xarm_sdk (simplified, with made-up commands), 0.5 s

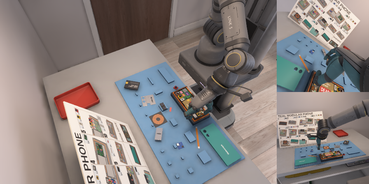R 386 302 899, 2 14 -99, 99 -17 0, 27, tips 13 12 91, 13 66 91, 5 37 62. Base. Camera 684 509 1490, -23 -54 -81, -89 45 -4
arm.set_servo_cartesian([386.0, 302.3, 899.3, -179.9, -8.3, 80.4])
arm.set_gripper_position(281)
arm.move_thumb(13.4, 12.2, 90.8)
arm.move_index(13.3, 66.1, 91.4)
arm.move_middle(5.3, 36.8, 61.7)
base.move(0.0, 0.0, 0.0)

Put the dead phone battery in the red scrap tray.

arm.set_servo_cartesian([356.5, 238.4, 884.4, -180.0, -7.2, 89.5])
arm.set_gripper_position(286)
arm.move_thumb(13.4, 12.0, 90.7)
arm.move_index(12.8, 66.3, 90.9)
arm.move_middle(5.3, 36.1, 61.7)
base.move(0.1, -0.1, 0.0)
